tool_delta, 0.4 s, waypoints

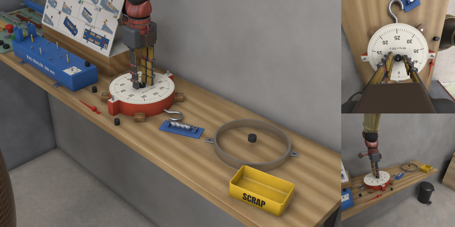R -89 652 1185, 0 100 -1, -71 -1 -70, 33. Camera 723, 0 55 84, 100 0 0

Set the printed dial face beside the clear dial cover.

R500500500500500501467
